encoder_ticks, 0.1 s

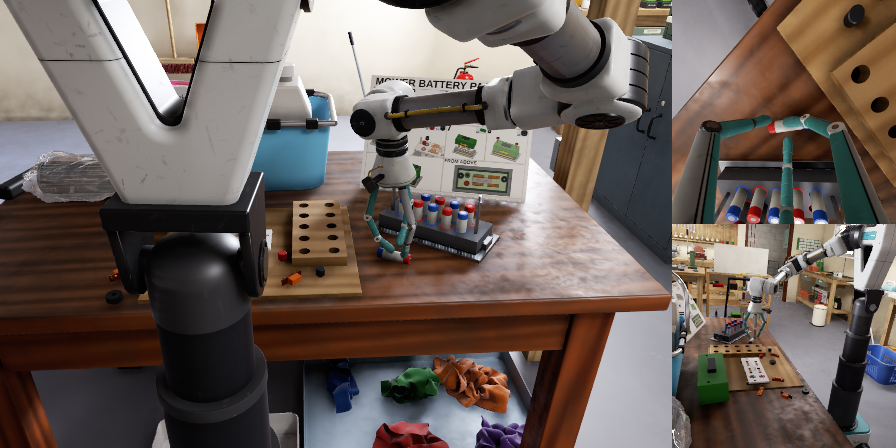R joints 51 48 -83 105 55 -80 35, 497 -251 38, 0 -9 -100, 91 42 -4, 28, tips 0 -29 200, 12 -2 198, -14 15 200. Torso joints 479. Base. Camera -447 -154 596, 88 2 -47, 3 -100 0
2624,2594,1104,3242,2676,1137,2450,28,0,-29,200,12,-2,198,-14,15,200,479,0,0,2048

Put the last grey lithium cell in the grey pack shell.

2585,2703,1162,3265,2792,1320,2371,36,0,-27,200,21,10,199,-22,14,200,480,0,0,2048
